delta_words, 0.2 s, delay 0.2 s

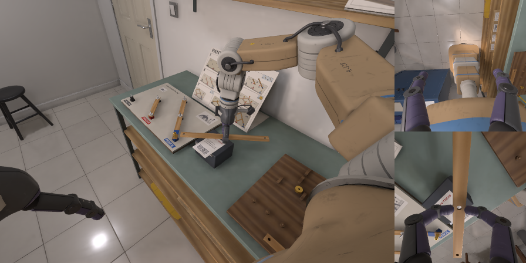R 100 501 519, 0 100 0, -8 0 -100, 18, tips 0 -19 130, 0 15 131. L -211 290 88, 0 100 -1, 76 0 65, 126, tips 0 75 146, 0 -74 147. Base. Head -40 42. Camera 641, 0 67 74, 100 0 0

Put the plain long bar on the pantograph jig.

R right 0 close 15t500504498i500493497 L right 0 tipaway 0 B568500500 E500500
